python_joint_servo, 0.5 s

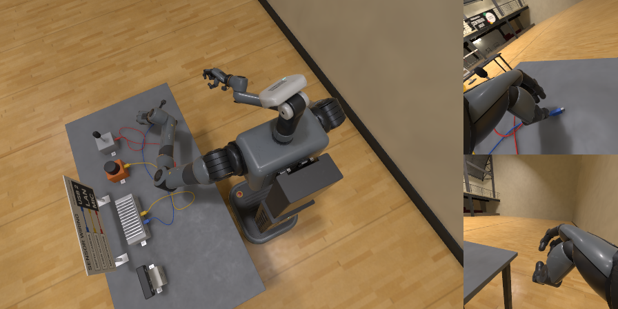R joints 29 18 -47 79 -12 -19 86, 668 65 147, 33 64 -70, 91 -1 42, 12, tips 17 26 108, 26 65 109, 6 44 75, -13 40 67. L joints 17 51 -33 85 8 -62 94, 630 447 72, 22 -1 -98, -59 -80 -12, 21, tips 17 -28 123, 25 -65 124, 6 -66 124, -13 -40 67. Torso joints 709. Base. Camera -205 272 1287, 34 -12 -93, -42 -91 -4
right.servo_j([0.501, 0.316, -0.820, 1.375, -0.215, -0.338, 1.501])
right.gripper.move(0.012)
right.move_thumb(0.017, 0.026, 0.108)
right.move_index(0.026, 0.065, 0.109)
right.move_middle(0.006, 0.044, 0.075)
right.move_ring(-0.013, 0.040, 0.067)
left.servo_j([0.301, 0.892, -0.573, 1.479, 0.143, -1.076, 1.647])
left.gripper.move(0.021)
left.move_thumb(0.017, -0.028, 0.123)
left.move_index(0.025, -0.065, 0.124)
left.move_middle(0.006, -0.066, 0.124)
left.move_ring(-0.013, -0.040, 0.067)
torso.move(0.709)
base.move(0.000, 0.000, 0.000)

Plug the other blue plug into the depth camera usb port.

right.servo_j([0.500, 0.316, -0.820, 1.376, -0.215, -0.338, 1.501])
right.move_ring(-0.013, 0.040, 0.066)
left.servo_j([0.310, 0.843, -0.620, 1.336, 0.112, -0.889, 1.601])
left.move_index(0.025, -0.065, 0.125)
left.move_ring(-0.013, -0.040, 0.066)
